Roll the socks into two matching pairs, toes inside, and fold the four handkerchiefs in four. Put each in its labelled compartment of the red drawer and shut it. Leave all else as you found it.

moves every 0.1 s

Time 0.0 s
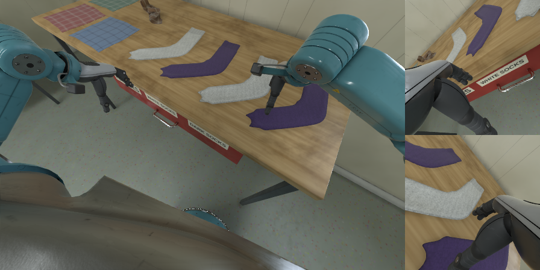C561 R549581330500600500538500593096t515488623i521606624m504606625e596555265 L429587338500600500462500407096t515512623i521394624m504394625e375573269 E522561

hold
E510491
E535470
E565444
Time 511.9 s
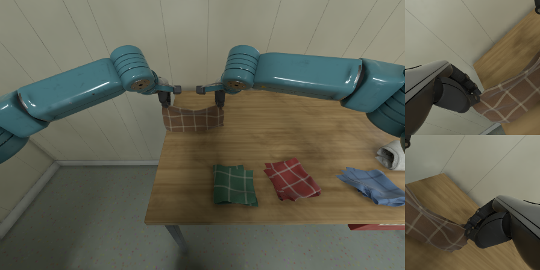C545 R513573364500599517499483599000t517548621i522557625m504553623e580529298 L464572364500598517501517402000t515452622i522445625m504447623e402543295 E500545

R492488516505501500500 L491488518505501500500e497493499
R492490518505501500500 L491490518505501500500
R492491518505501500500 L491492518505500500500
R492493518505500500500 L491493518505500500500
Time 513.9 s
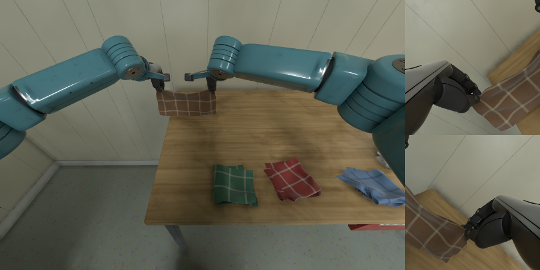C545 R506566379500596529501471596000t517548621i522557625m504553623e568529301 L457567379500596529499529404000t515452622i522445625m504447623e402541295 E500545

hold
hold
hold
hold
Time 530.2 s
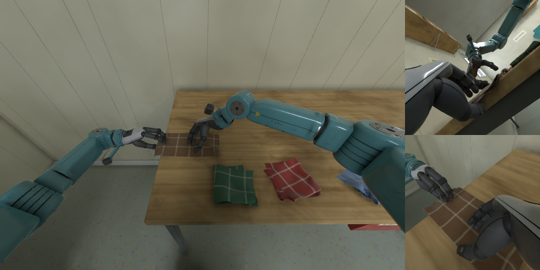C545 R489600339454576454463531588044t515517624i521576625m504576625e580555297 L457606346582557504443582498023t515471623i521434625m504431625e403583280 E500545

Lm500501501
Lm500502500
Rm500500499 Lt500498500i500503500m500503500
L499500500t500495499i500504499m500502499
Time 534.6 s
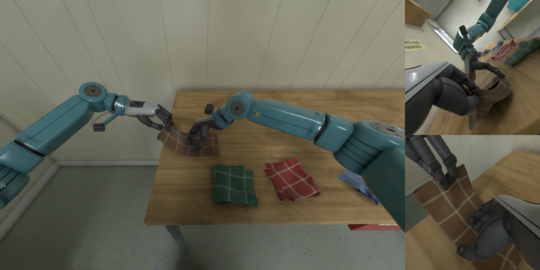C545 R489600338454576454463531588044t515517624i521576625m504576626e580555297 L466586346546589502412546496000t515455621i522444625m503446623e393566284 E500545

L512491500500500513500
L512492500499500512500i497524488
R501499500 L512492500499500511500
R504490500 L512493501500500511500
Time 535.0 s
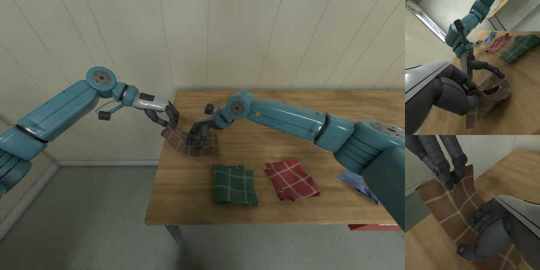C545 R489599338454576454463531588044t515517624i521576625m504577625e580555297 L470583346530595501405530496000t515455621i522444625m503446623e396560288 E500545

R507481499m500501500 L512494500500500511500
R511480498501501499500m500499500e512485498 L512495500499500510500
R515483497502501498500 L511495500499500509500
R520486496503502497500 L510496500500500509500
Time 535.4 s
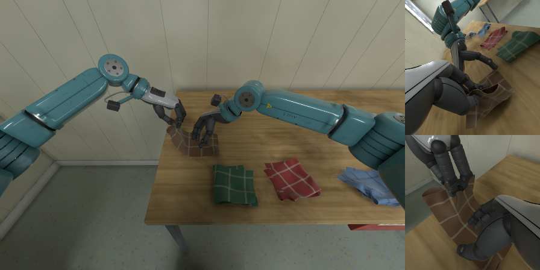C545 R495591337455578456465530589044t515517624i521576625m504577625e585550296 L474581346516599500401516496000t515454621i522444625m503446623e401554293 E500545

R525488495504503496500 L509497500500500508500
R530490495505503495500 L509498500500500507500e509488507
R535491494505503494500 L508499500500500507500
R539492493505503494500 L510500500500500507500
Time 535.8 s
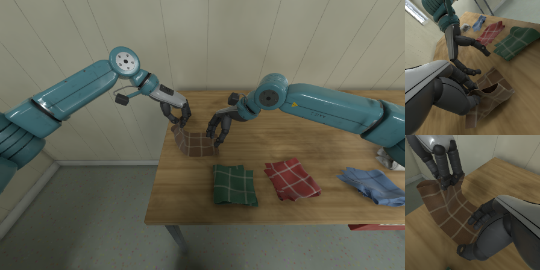C545 R509587335459584465472525593044t515517624i521576625m504577625e596546291 L478580346505600500400505495000t515454621i522444625m503446623e405549296 E500545

R541492493505503494500 L512500500499500507500
R542492493505503494500 L512500500499500508500
R541492493505503494500 L513501500500500509500
R540492492505503494500 L514500500500500510500
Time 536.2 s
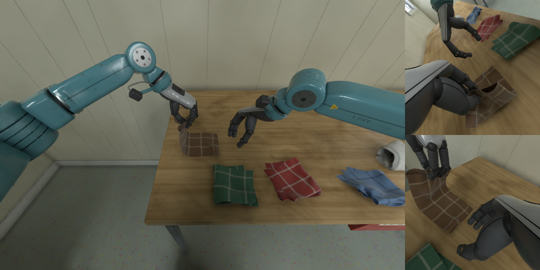C545 R526584332465590473479520596044t515517624i521576625m504577625e608542282 L483581346493600500400493495000t515454621i522444625m503446623e412546299 E500545

R538491493505503494500 L515500500499500511500
R536490493504503493500 L516500500500500511500
R535491493504502493500e517490479 L516501500500500511500
R533492494504502493500 L516502500500500511500
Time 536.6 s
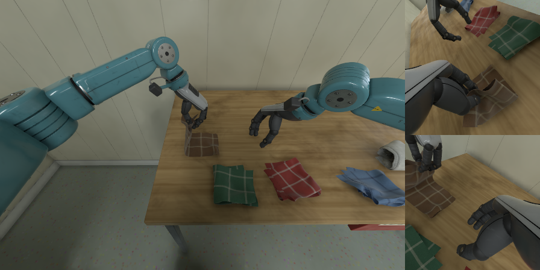C545 R542580329473594481484515598044t515517624i521576625m504577625e617539272 L489581346476597499403476495000t515454621i522444625m503446623e423541302 E500545

R532492494504503494500 L517503500500500511500
R530492494504503494500 L517506500499500511500
R527492495504502495500 L516508500499500511500
R525493496503502495500 L516510500500500510500
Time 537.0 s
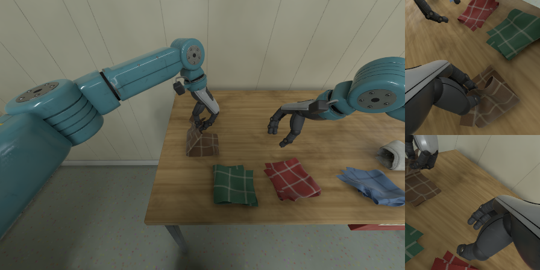C545 R555577327480597488489510599044t515517624i521576625m504577625e623537263 L495583346461592498408461496000t515454621i522444625m503446623e437538303 E500545

R521494496502502495500 L517512500500500510500
R512497497 L517513500500500510500
R504499499501500499500 L517514500500500509500
L516516501500500509500
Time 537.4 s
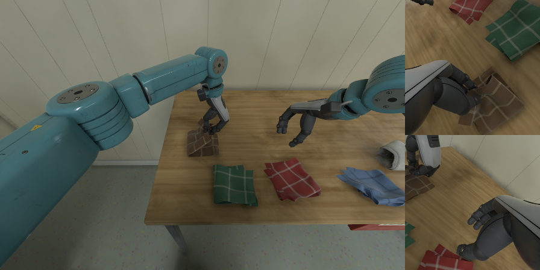C545 R559576326484598490491508599044t515517624i521576625m504577625e625537259 L502589346449586497414449496000t515454621i522444625m503446623e452538302 E500545

R500500500 L515517500500500508500
L515518500500501507500
L513517499500501506500
L507510498
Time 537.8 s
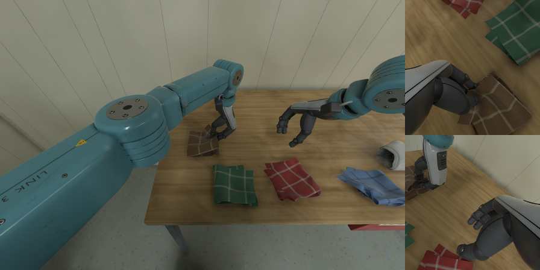C545 R559576326484598490491508599044t515517624i521576625m504577625e625537259 L507595346440580497420440497000t515454621i522444625m503446623e471540295 E500545

L502503500
hold
hold
hold
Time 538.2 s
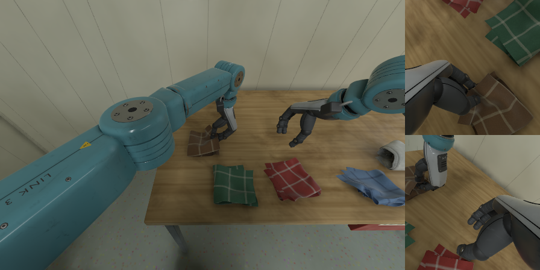C545 R559576326484598490491508599044t515517624i521576625m504577625e625537259 L507596346440580498420440496000t515454621i522444625m503446623e473541294 E500545

hold
L500502500
L500504500
L501505499
L501505499
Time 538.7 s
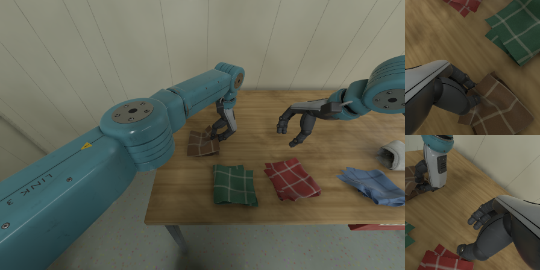C545 R560576326484598490491508599044t515517624i521576625m504577625e625537259 L507597346440580498420440496000t515454621i522444625m503446623e473541294 E500545

L500505500
L500505500t505473485m502508496
L501502500t503480491i497518492m501505498
L502500501500500499500t501498499i498506497m501499500
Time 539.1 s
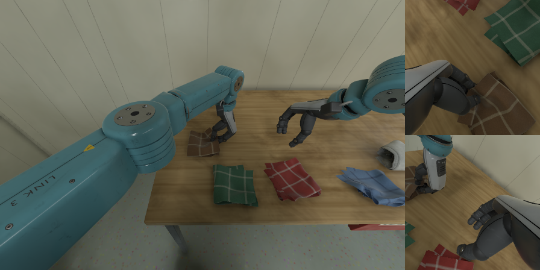C545 R560576326484598490491508599044t515517624i521576625m504577625e625537259 L507599346440580498420440497000t515454621i521443625m504446623e473542294 E500545

L502498501500500498500t500511503i500497500m500494502
L499500500500500500500t501509503i502502500m500498502
Lt500508503i502502501
Lt500502501i501502500
